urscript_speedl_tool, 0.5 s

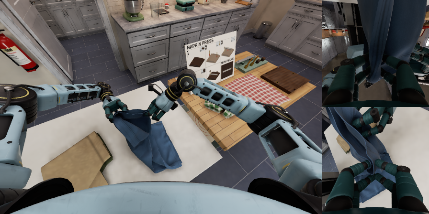R -47 419 254, -62 76 -18, 12 32 94, 0, tips 18 -10 129, 19 6 127, -19 5 127, -19 -5 127. L -166 410 227, 63 0 -78, 78 0 63, 0, tips 18 8 128, 19 -8 129, -19 -10 130, -19 6 128. Base. Head 0 54. Camera 621, 0 81 58, 100 0 0

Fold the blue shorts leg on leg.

speedl(in_tool([-0.004, -0.019, -0.006, -0.04, -0.05, 0.12]), a=5) # right
rq_move(255) # right
set_thumb([0.000, 0.000, 0.000]) # right
set_index([0.000, 0.000, 0.000]) # right
set_middle([0.000, 0.000, 0.000]) # right
set_ring([0.000, 0.000, 0.000]) # right
speedl(in_tool([0.002, -0.001, -0.002, -0.04, 0.00, 0.00]), a=5) # left
rq_move(255) # left
set_thumb([0.000, 0.000, 0.000]) # left
set_index([0.000, 0.000, 0.000]) # left
set_middle([0.000, 0.000, 0.000]) # left
set_ring([0.000, 0.000, 0.000]) # left
set_base([0.000, 0.000, 0.000])
set_head([0.00, 0.00])
